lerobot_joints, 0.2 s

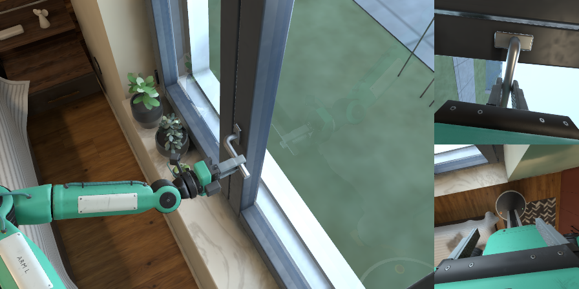R joints 147 16 -89 98 -34 97 -93, 348 28 1667, 0 -1 -100, 0 -100 1, 110. L joints 76 107 -91 122 132 21 40, 561 558 1415, 100 -1 0, 0 -8 100, 18. Torso joints 930. Camera 265 122 2294, 26 49 -83, 88 -47 0
{"right_j1.pos": 146.7, "right_j2.pos": 15.6, "right_j3.pos": -88.7, "right_j4.pos": 98.1, "right_j5.pos": -34.2, "right_j6.pos": 97.2, "right_j7.pos": -92.9, "right_grip.pos": 100, "left_j1.pos": 76.2, "left_j2.pos": 106.5, "left_j3.pos": -91.1, "left_j4.pos": 122.2, "left_j5.pos": 132.2, "left_j6.pos": 21.5, "left_j7.pos": 40.5, "left_grip.pos": 16, "t1.pos": 930.2}

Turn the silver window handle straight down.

{"right_j1.pos": 146.5, "right_j2.pos": 15.5, "right_j3.pos": -88.8, "right_j4.pos": 98.1, "right_j5.pos": -34.4, "right_j6.pos": 97.1, "right_j7.pos": -93.0, "right_grip.pos": 100, "left_j1.pos": 77.3, "left_j2.pos": 105.6, "left_j3.pos": -94.6, "left_j4.pos": 120.6, "left_j5.pos": 126.4, "left_j6.pos": 21.9, "left_j7.pos": 31.6, "left_grip.pos": 0, "t1.pos": 931.3}
